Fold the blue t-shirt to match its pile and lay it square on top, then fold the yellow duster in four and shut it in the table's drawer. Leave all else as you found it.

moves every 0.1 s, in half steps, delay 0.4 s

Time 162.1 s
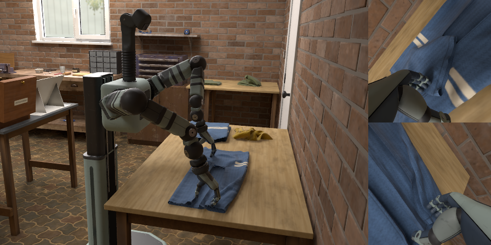C515 R523655539473596506594527480050t513508605i518571605m503571605r490571602e460559527 L530653660473596503404472511066t512500604i518422606m503421605r489421602e520542699

B489500500
L495498503500502500500 B488500500
Rm501500499 B489499500
B492499500
L502500500 B495500500
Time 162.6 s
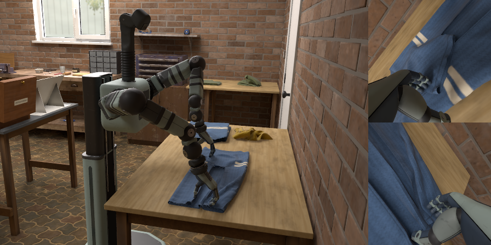C515 R522655540473596506594527480050t513508605i518571605m503571605r490571602e458559527 L528653660472596503405472511066t512500604i518422606m503421605r489421602e518542700

hold
Rm499500501
hold
Rm499499501
hold
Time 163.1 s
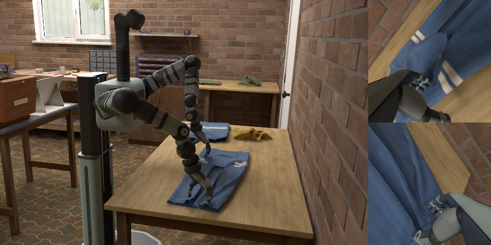C515 R517655540473596506594527480050t513508605i518571605m504571604r490571602e453559528 L523653661472596503405472511066t512500604i518422606m503421605r489421602e513542701

hold
hold
hold
hold
hold
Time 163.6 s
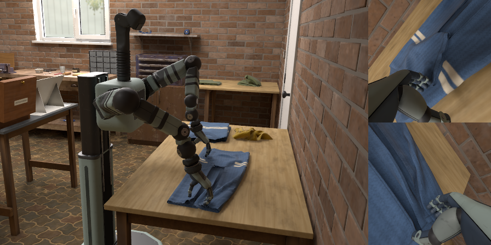C515 R517655540473596506594527479050t513508605i518571605m503571606r490571602e453559528 L523653661472596503405472511066t512500604i518422606m503421605r489421602e513542701

R498486502498500498500 L499482504499502496500t500499500m500501500r500501500
R500476500499500494500 L501466506498502489500t500496501r500503500
R500468500498500491500 L502458509499504485500t501486501i500506501m500504500r500505500
R500466498498502489500r500499500 L504458513499504484500t500497500i500502500m500503500r500502500
R503468496498502489500t500501500i500499500 L508462522499506485500i500502499m500503499r500502500
R505470493496500489500t500502500i500498500m500499500 L511470529497506485500t500503499i500501499m500503500r500502500
R508470491496500487500t500504500r500496500 L513476539497508485500i500503500
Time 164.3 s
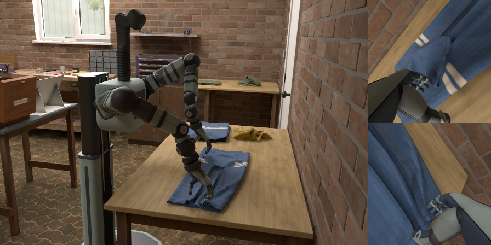C515 R517652540476597506595525479049t513508605i518571605m503570606r490571602e451558528 L524648662477597503404477513063t512497605i518422606m503422605r489423602e511539702

R510472492496500487500t500509500i500496500m500497500r500498500 L513478551496510487500t500494500m500502500r500502500
R510474490496500487500t500501500i500499500m500499500 L515480560498510489500t500499500r500501500
R511478488496500487500t500506499i500496499m500497499r500499500 L516484564498510489500t500497500i500501500m500501500r500502500e466524612
R511484486498500487500t500498500i500499500m500498500 L516490566498510491500t500492500i500505500m500503500e457536616
R511488486498500489500t500499500i500499500 L516492566497508493500t499500500i500501500m500502500e448544610
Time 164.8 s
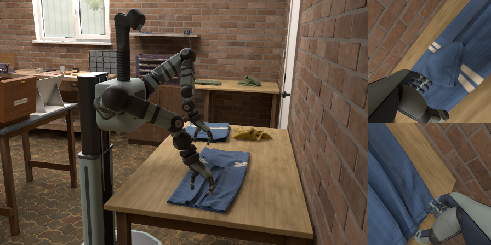C515 R519644538487599503597513478045t513511605i518569605m503569606r490568602e445556526 L528639669491600502402491520055t513494604i518427605m503427605r489426602e506533711

R511492488498500491500r500499500 L513494558499508496500t500502500m500501500e450544592
R508496489497500493500 L509498547500506498500i500499500e458542569
R503498493 L505500527500504498500e475524536
hold
hold
